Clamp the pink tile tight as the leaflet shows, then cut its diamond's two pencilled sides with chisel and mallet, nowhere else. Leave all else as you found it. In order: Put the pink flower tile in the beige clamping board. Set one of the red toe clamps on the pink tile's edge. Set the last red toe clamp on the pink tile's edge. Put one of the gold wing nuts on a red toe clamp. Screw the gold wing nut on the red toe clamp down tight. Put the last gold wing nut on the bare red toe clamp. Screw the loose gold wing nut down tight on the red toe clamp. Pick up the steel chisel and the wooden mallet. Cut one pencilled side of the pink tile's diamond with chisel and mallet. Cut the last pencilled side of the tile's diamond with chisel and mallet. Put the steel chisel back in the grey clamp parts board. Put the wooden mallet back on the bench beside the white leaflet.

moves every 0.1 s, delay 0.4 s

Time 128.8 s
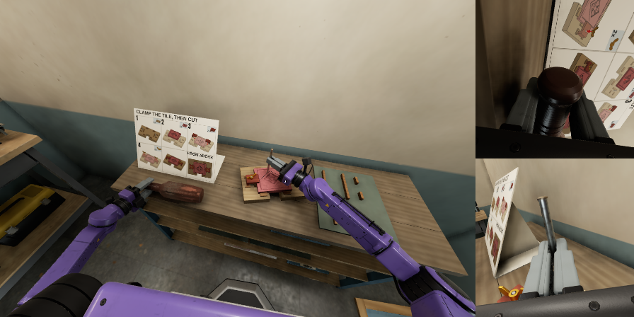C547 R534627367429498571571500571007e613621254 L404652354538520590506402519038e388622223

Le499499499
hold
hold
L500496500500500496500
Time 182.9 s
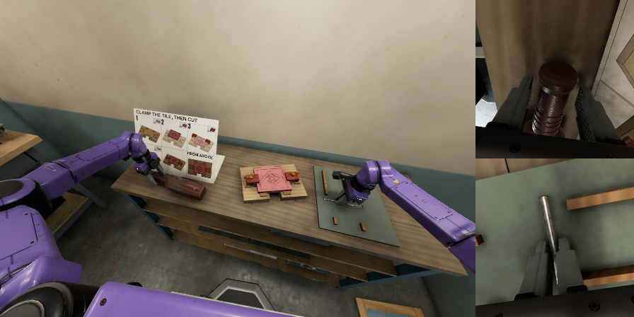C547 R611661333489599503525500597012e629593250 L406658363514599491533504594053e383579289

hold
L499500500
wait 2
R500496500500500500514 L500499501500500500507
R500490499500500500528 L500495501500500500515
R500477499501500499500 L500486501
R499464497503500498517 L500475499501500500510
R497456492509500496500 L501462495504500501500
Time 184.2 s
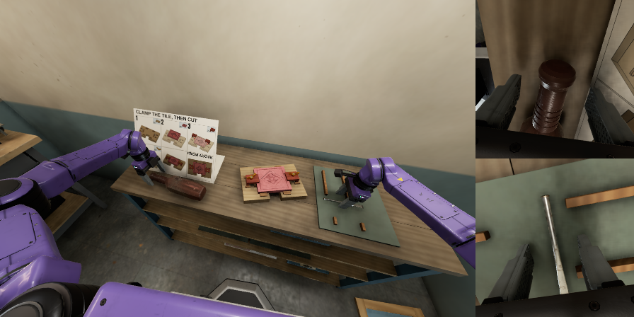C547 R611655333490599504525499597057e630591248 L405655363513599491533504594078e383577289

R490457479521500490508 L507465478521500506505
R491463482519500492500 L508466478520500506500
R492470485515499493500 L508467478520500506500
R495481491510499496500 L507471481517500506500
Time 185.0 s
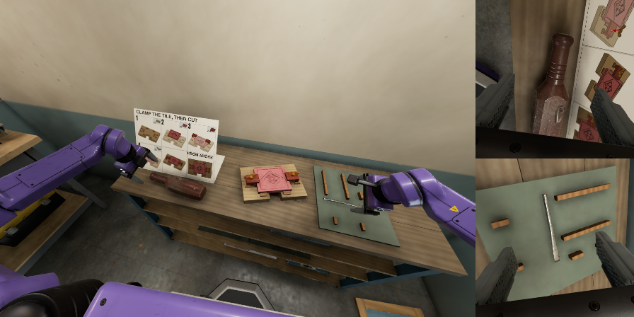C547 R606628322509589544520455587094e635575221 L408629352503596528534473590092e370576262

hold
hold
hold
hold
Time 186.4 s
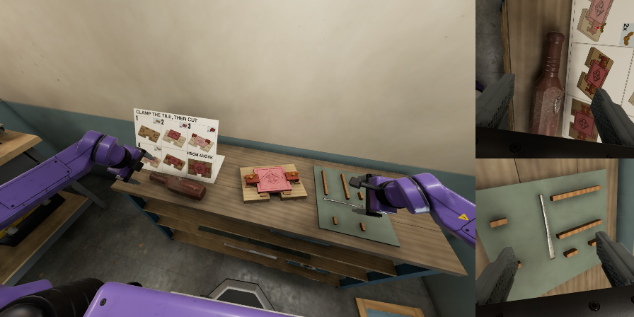C547 R605625321510587548519451585094e635574219 L410623348499592540536463586092e368579254

hold
hold
hold
hold
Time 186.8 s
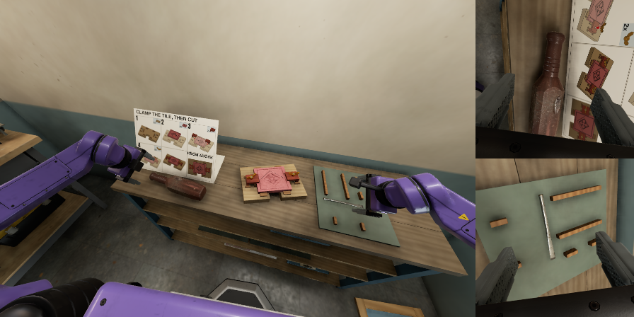C547 R605625321510587548519451585094e635574219 L410623348499592540536463586092e368579254

done
